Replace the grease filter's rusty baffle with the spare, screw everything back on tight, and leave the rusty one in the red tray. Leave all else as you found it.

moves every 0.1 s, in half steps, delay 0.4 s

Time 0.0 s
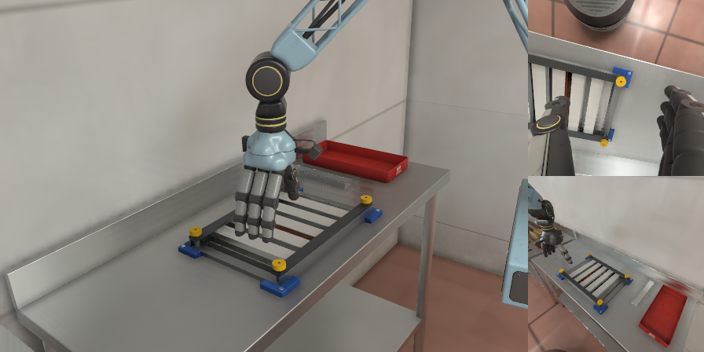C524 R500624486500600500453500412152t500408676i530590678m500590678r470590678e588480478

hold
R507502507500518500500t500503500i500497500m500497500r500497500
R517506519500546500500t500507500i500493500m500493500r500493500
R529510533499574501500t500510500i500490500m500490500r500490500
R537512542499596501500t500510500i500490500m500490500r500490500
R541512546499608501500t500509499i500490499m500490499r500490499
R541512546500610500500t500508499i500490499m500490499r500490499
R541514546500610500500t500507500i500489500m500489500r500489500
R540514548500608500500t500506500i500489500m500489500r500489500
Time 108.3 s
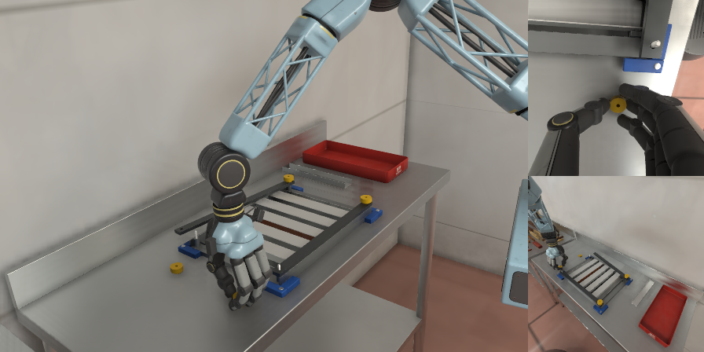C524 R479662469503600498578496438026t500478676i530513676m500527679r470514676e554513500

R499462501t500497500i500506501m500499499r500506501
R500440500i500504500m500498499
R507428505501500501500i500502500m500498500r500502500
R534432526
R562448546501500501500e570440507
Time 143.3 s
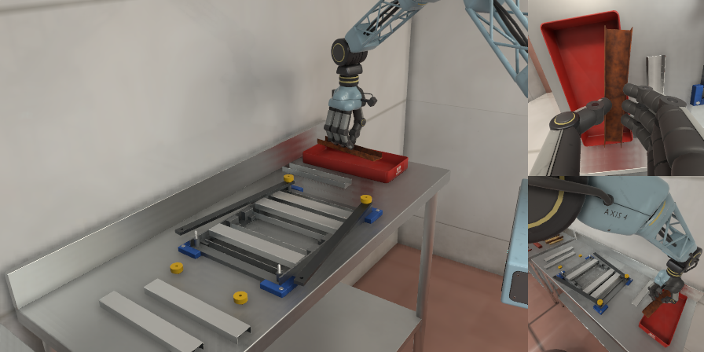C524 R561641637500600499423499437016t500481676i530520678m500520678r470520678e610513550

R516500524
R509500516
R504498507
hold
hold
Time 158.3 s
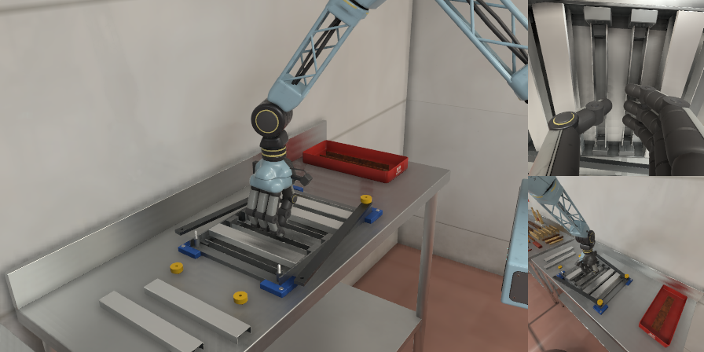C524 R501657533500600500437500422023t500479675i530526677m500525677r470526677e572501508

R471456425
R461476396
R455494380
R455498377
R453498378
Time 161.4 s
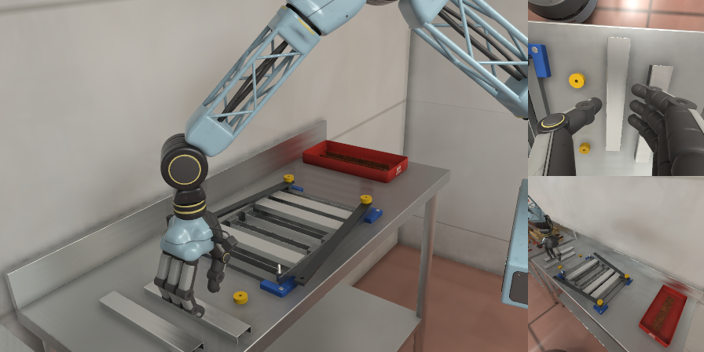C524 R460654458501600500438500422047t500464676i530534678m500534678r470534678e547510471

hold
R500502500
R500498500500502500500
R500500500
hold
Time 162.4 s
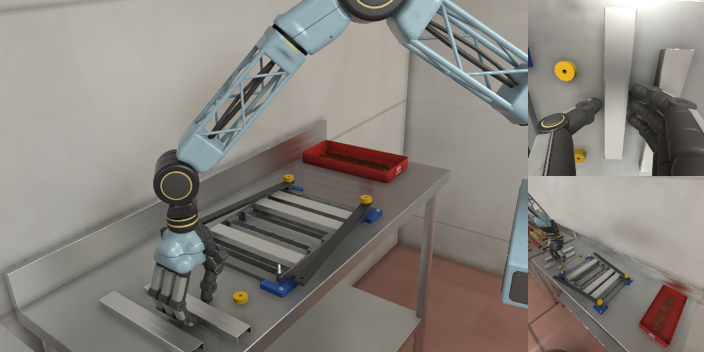C524 R457662461501600500437500422047t500464676i530534678m500534678r470534678e542516471

Rt500499500i500494500m500494500r500500499
Rt500507498i500496499m500496499r500497499
Rt500516495i500493498m500493498r500493498
Rt500523492i500491496m500491496r500489497
hold
Rt500522493i500489497m500489497r500489498
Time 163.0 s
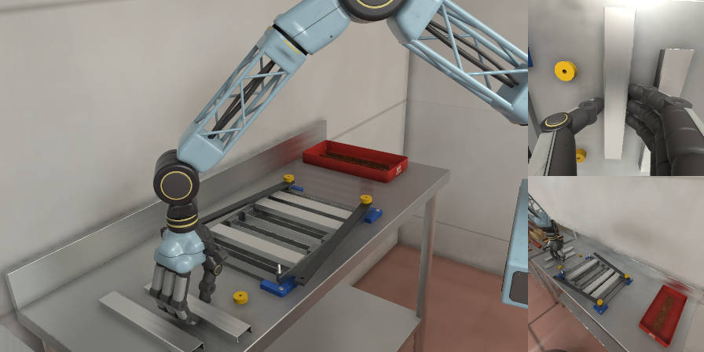C524 R457662461501600500437500422037t500467676i530527679m500528679r470529678e542516471

Rt500521493r500489497
hold
hold
R500498500
hold
hold
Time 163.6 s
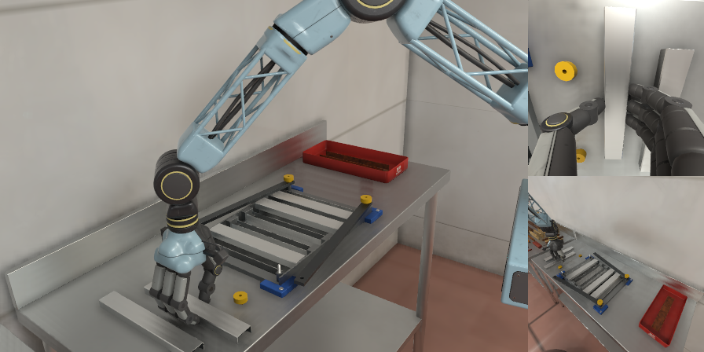C524 R457662461500600500437500422034t500470675i530527678m500528678r470528678e542516471

hold
hold
hold
R501496501
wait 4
R500496500
R500492500
R500486500
R500472500
R501456501
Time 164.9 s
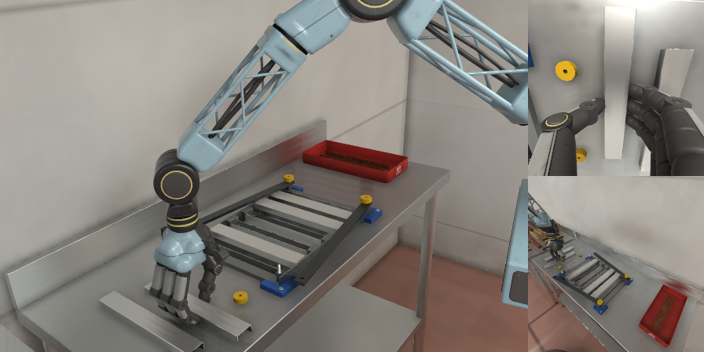C524 R457662461501600500437500422034t500470675i530527678m500528678r470528678e543516471

R507434507
R513426521
R532438552499500501500
R553464584496500501500
R566484605494500502500
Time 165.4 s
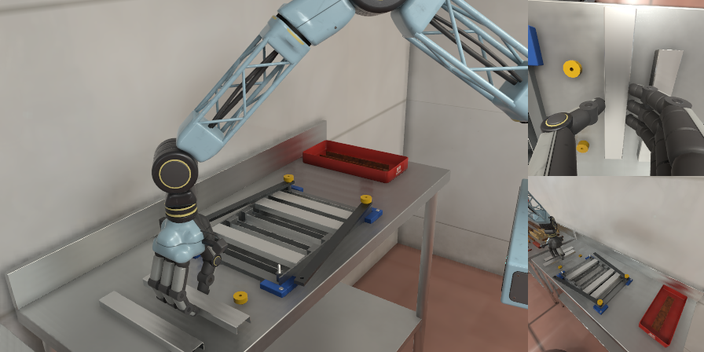C524 R457655462501600500437500422034t500470675i530527678m500528678r470528678e545513471

R570494609494500502500
R569498608496500501500
R569498607496500501500
R569500608496500501500
R569498608496500501500
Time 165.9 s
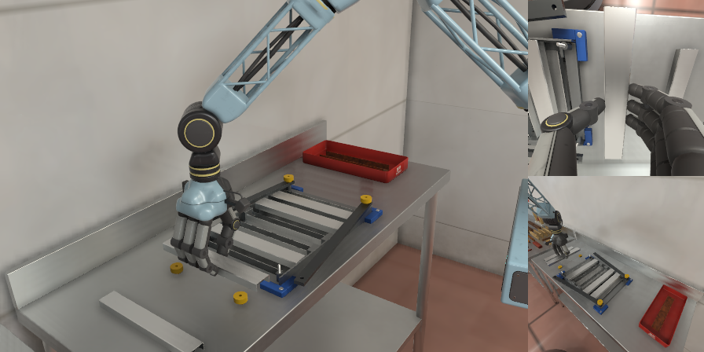C524 R468644479498600497437497422034t500470675i530527678m500528678r470528678e557502481

R569498608496500501500
R567498606496500501500
R566498605496500501500
R563500602496500501500
R557502588496502501500
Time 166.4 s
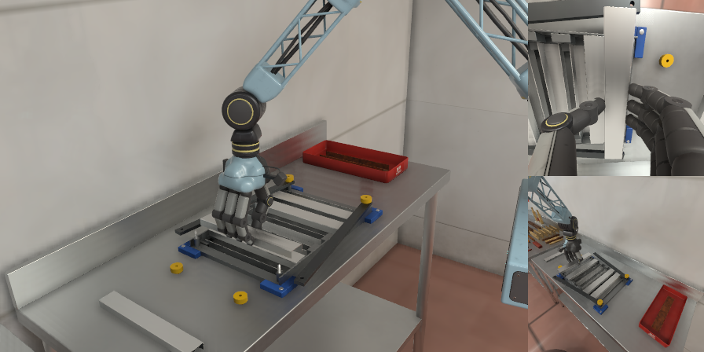C524 R486644507497600493437493423034t500470675i530527678m500528678r470528678e570496497

R548504575
R538510558499500501500
R527514543
R517514525
R505510512
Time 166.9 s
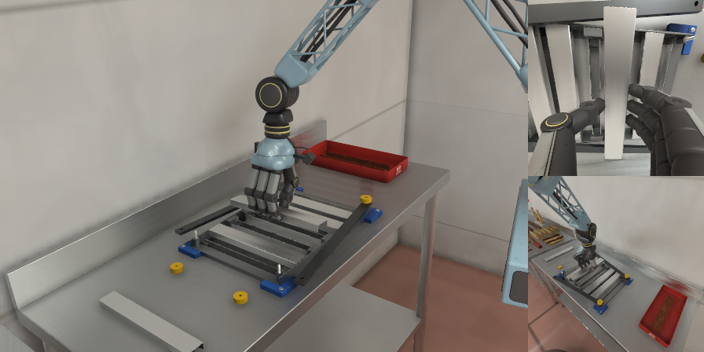C524 R502645532495599489437488423034t500470675i530527678m500528678r470528678e582495511

R501506501
R500502500
hold
hold
R501510501
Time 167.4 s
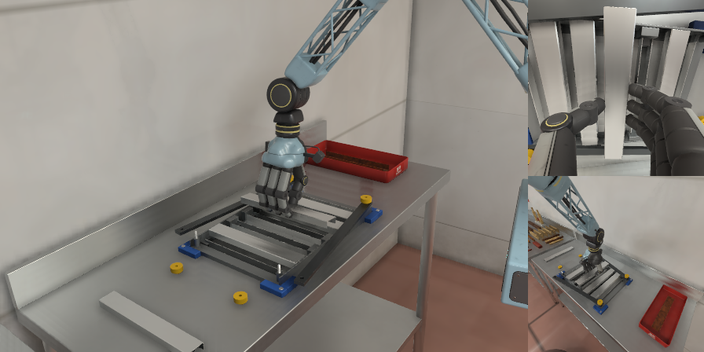C524 R507648539494599489437488423034t500470675i530527678m500528678r470528678e586496517

R501518501
R500522500
R500518497500502500500
R501514499
R500508500
R497502503
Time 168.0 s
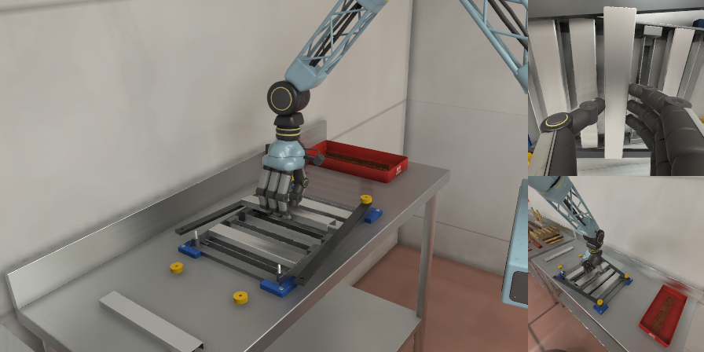C524 R507650540494599489437488423034t500470675i530527678m500528678r470528678e585498518

R494500505
hold
hold
hold
hold
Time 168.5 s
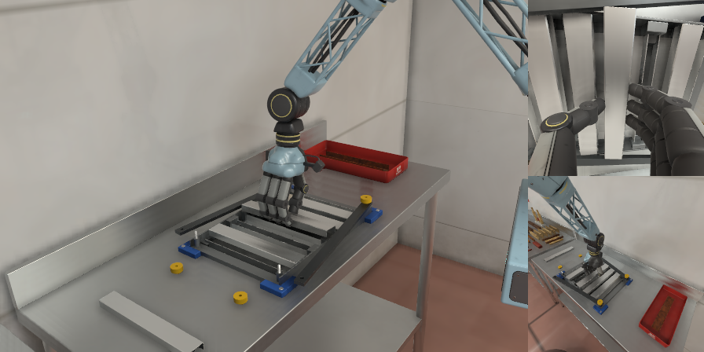C524 R507654540494599489437488424034t500470675i530527678m500528678r470528678e583499519

R500500500501500501500
R501502499503500503500
R501502499
R501500499
R499500496
R498500494
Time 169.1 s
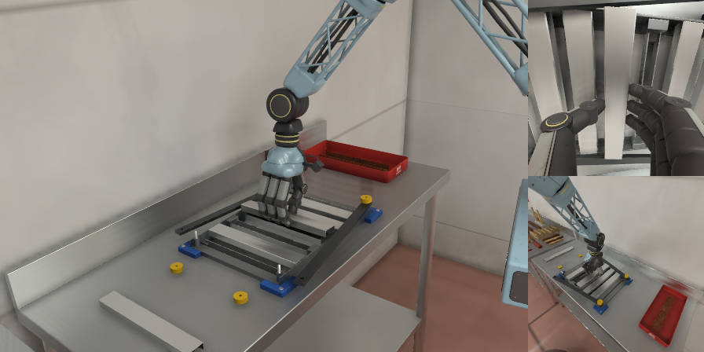C524 R506654540494599489437488424034t500470675i530528678m500528678r470528678e583500519

R496500493504500496500
R498500494512500492500
R495502494515498490500
R496502496513498491500
R499506499507500493500
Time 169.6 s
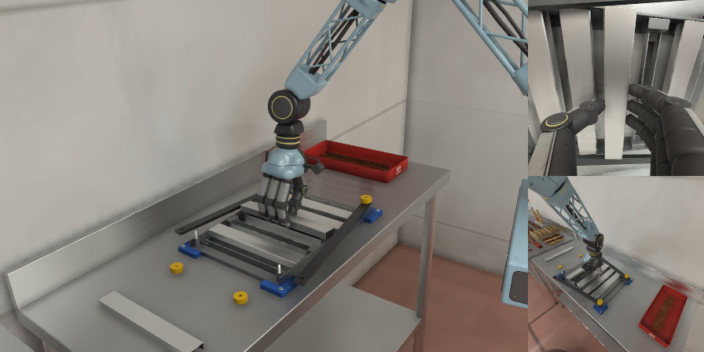C524 R506655539493599490437488424034t500470675i530527678m500528678r470528678e582499519

R500506500
R501504501
R501502501
hold
hold
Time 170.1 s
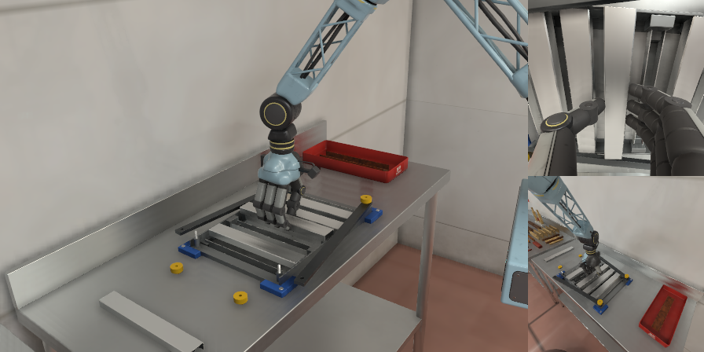C524 R505656539500600499437499423034t500470675i530527678m500528678r470528678e576499511

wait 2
Rt500510497i500494498m500494498r500494498
R500496500t500501500i500499500m500499500r500499500
R500494500t500499500i500501500m500501500r500501500
R501490501
R501476501t500499500i500501500m500501500r500501500
R499458496t500498500i500503500m500503500r500502500
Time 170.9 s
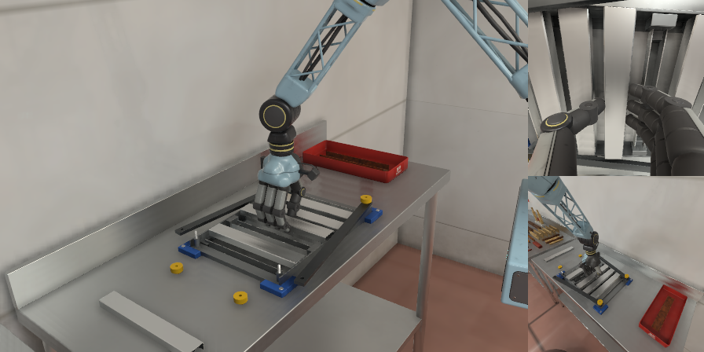C524 R505657539500600499437500423035t500470675i530528678m500528678r470529678e575500511

R487446477t500495500i500506500m500505500r500504500
R473446454r500504500
R455462425
R443482403e469496444
R434494390i500500499
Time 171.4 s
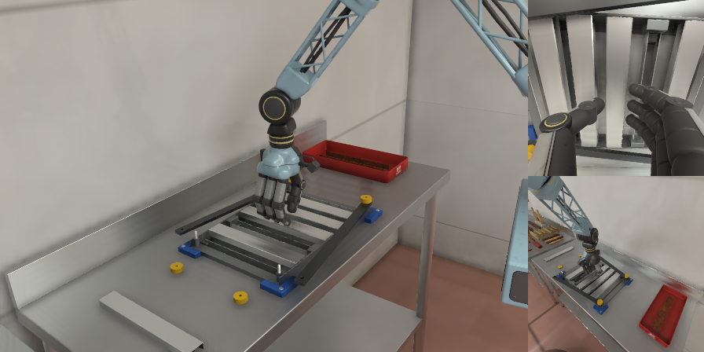C524 R505650538500600499436500423039t500468675i530530679m500531679r470530678e578497510

R433498388
R436500388
R434502390
R434502387500500500500
R433500388
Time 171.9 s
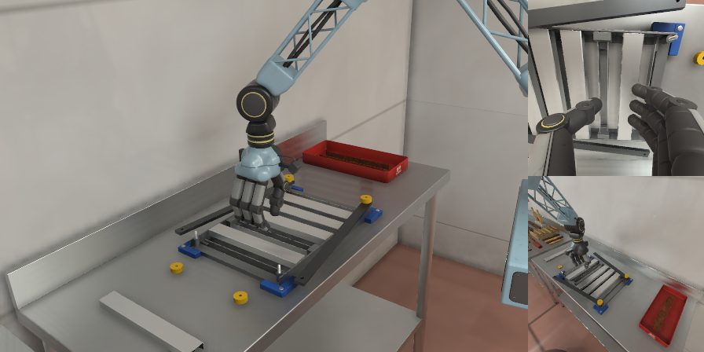C524 R492644516500600500437500423046t500464676i530534678m500534679r470534678e574494498

R436498388
R436500388
R436500388
R434500390
R436500391
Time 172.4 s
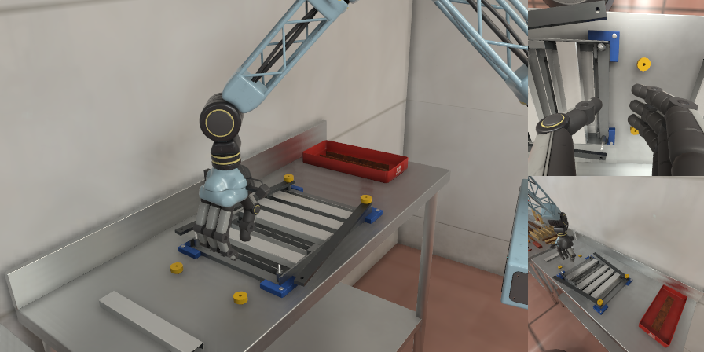C524 R475644488501600500436500423046t500464676i530534678m500534679r470534678e563498485

R440500396
R446502406
R452504419
R463510437
R472514453
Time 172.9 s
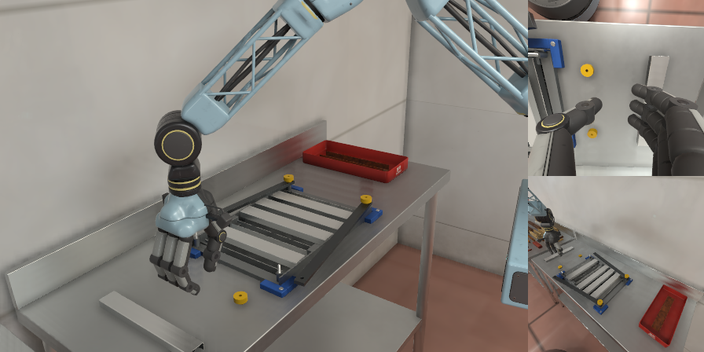C524 R458644459501600500436501423046t500464676i530534678m500534679r470534678e551506471

R485516474
R494512490
R499508499
R500504500
R500502500
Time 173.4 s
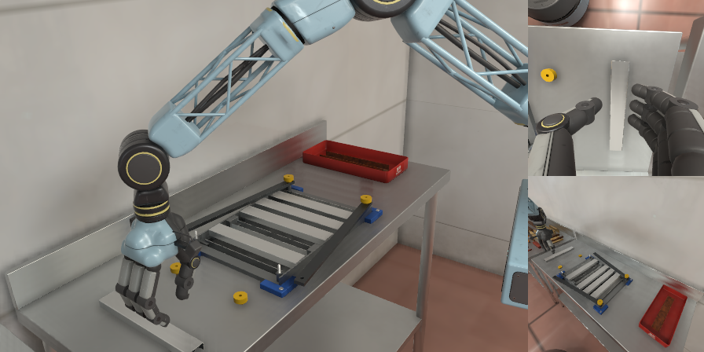C524 R448646442501600500436501423047t500464676i530534678m500534679r470534678e543514461

hold
hold
R488508511
R476516521
R463526533
R455528537
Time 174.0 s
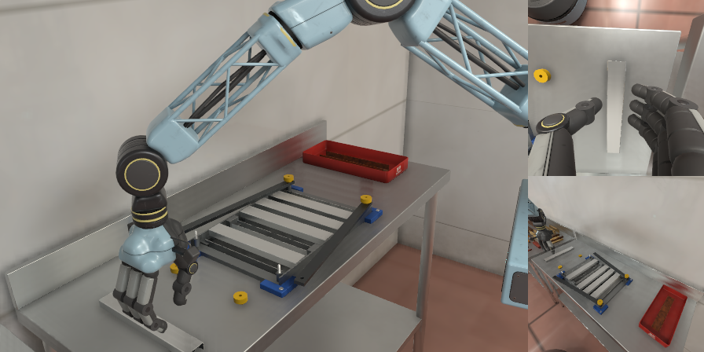C524 R447648441501600500436500423047t500464676i530534678m500534679r470534678e542516461

R455530537
R463532530501498501500
R475532520
R485532510
R494530505
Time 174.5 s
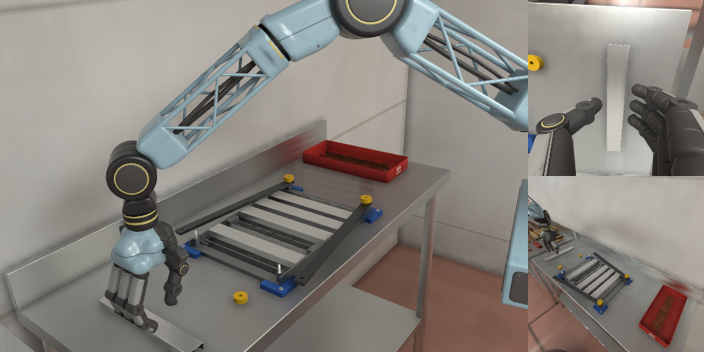C524 R441652447501600500436500423047t500464676i530534678m500534679r470534678e537523463

R497522503
hold
hold
hold
Rt500501500i500499500m500497499r500499500
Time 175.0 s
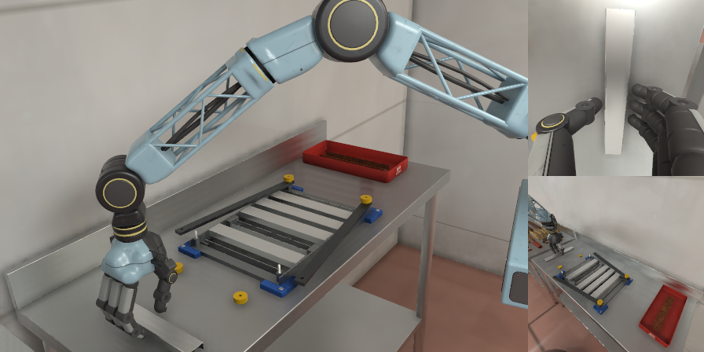C524 R434661452500600500437500422047t500464676i530534678m500534679r470534678e532531465

Rt500504500i500496500m500494499r500495500
hold
Rt500504500i500496500m500495500r500495500
Rt500504500i500496500m500496500r500495500
Rt500504500i500496500m500501500r500495500
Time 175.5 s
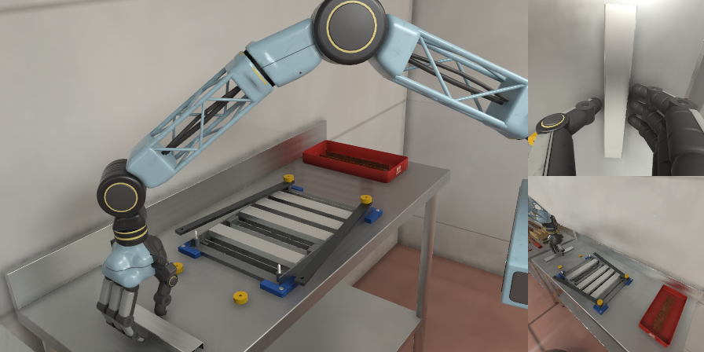C524 R434662452500600500437500422046t500464676i530534678m500534678r470534678e532532465

Rt500499500i500496500r500501500
Rt500501500i500501500m500499500r500499500
Rt500509497i500497499m500495499r500495498
Rt500517495i500493498m500490498r500491497
Rt500522493i500490497m500489497r500488497
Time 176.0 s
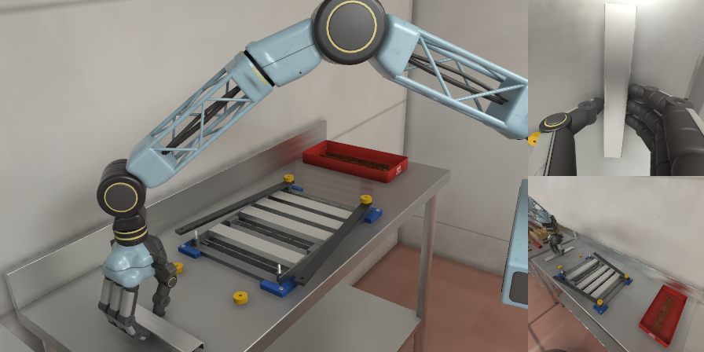C524 R434662452500600500437500422038t500468676i530528678m500529678r470528678e532532465

Rm500489497
Ri500490497
Rm500489497
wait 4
R500498500
R500496500
R500492500
R500486500
R500470500
R503454503
R509432510
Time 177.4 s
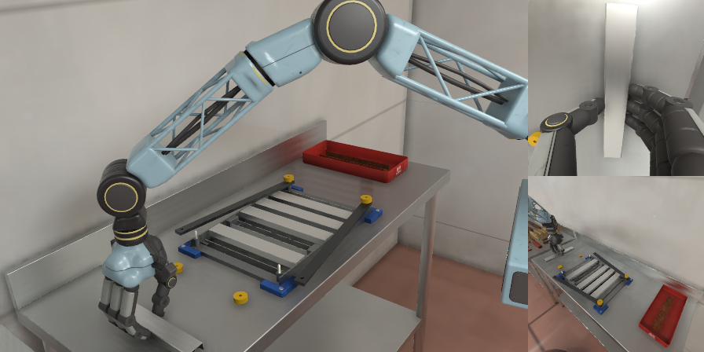C524 R434662452500600500437500422034t500470675i530528677m500527678r470527678e532532465

R520424522497500500500
R544438552
R566466583496500501500
R582486601496500501500
R584494604494500502500
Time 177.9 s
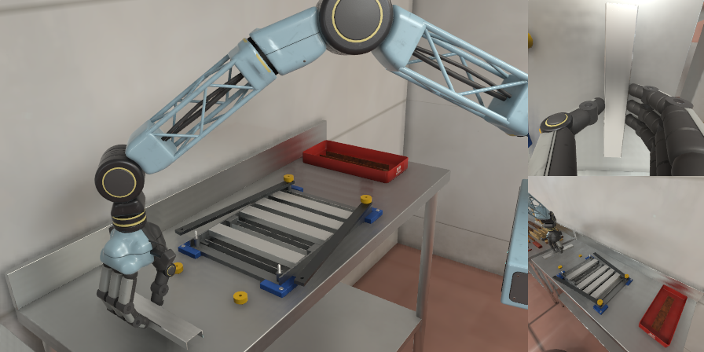C524 R435653452500600500437500422034t500470675i530528677m500527678r470527678e535527465

R585498601
R583498603496500501500
R583498603496502501500
R584498604496502501500
R583498603496500501500
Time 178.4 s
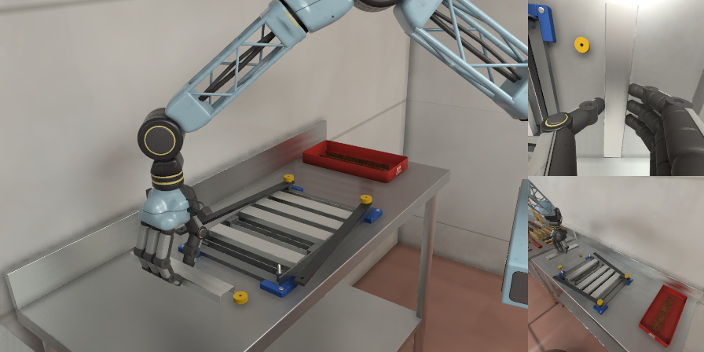C524 R451645472498600497437496422034t500470675i530528677m500528678r470527678e548511479

R582498601496500501500
R582498601494500500500
R581498597494500500500
R573500588496500501500
R561502574
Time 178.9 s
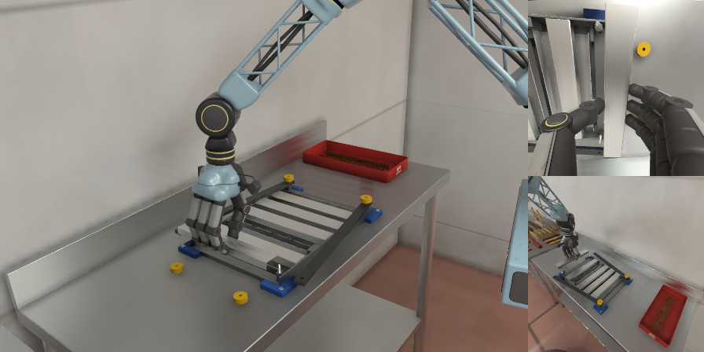C524 R473645498496600493437492423034t500470675i530528677m500527678r470527678e564501495

R547508560
R536514543499500499500
R523514525
R511512512
R503508503
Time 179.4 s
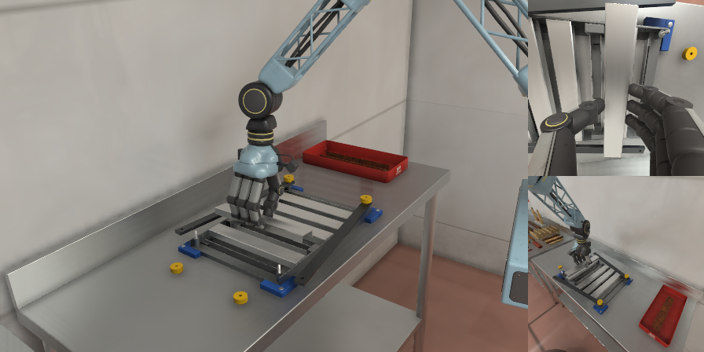C524 R492645521494599489437488423034t500470675i530528677m500527678r470527678e577497508

R500504500
hold
hold
R500508500501500501500e493502495
R500518500e489506499
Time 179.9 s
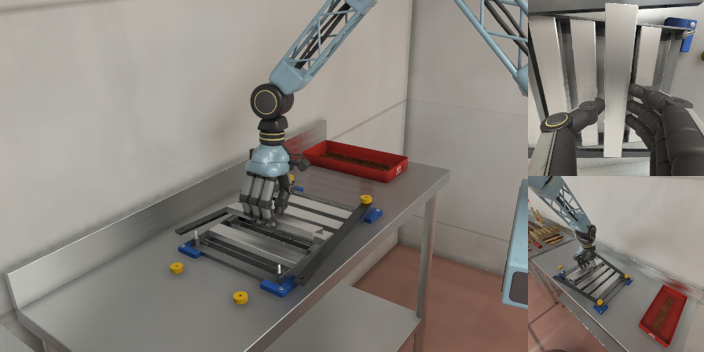C524 R497648528495599489437488423034t500470675i530528677m500527678r470527678e579498513

R500522500e487510503
R500518500
R500512500
R500508500
R497504503
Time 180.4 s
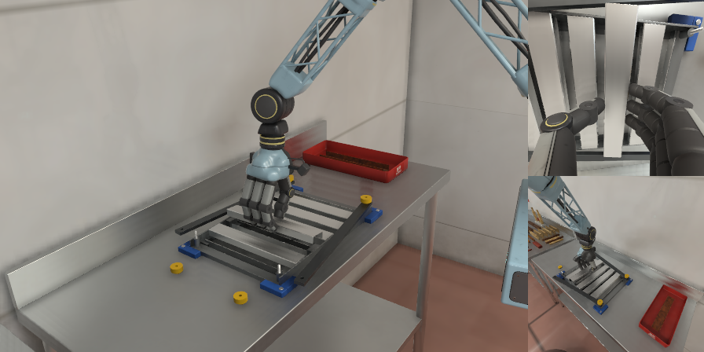C524 R497651528494599489437488423034t500470675i530528677m500527678r470527678e578498512

R496500504
hold
hold
hold
R500500500
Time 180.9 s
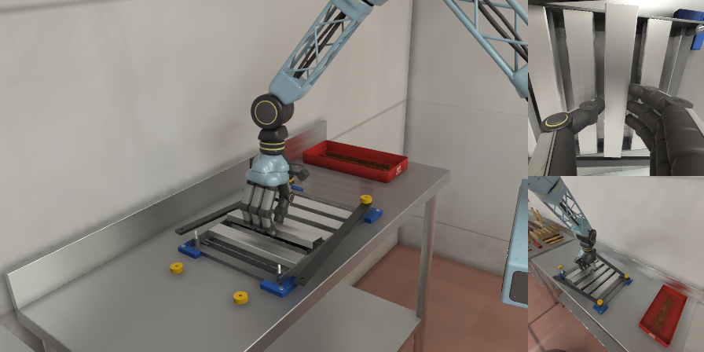C524 R497654528494599489437488423034t500470675i530528677m500527678r470527678e576500513

R501502499501500501500
R501502499503500503500
R501500499
R500500497
R499500496
R498500494501500499500
R498502494509500495500
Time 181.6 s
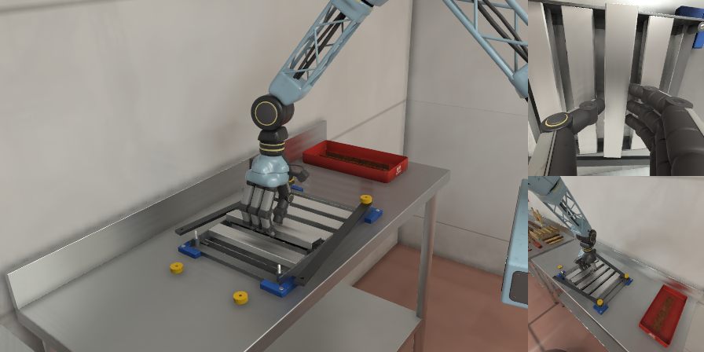C524 R496654528493599490437488423034t500470675i530528677m500527678r470527678e576500513

R498502494513500491500
R496502493515500490500
R499504496510500491500
R501508499
R503508500
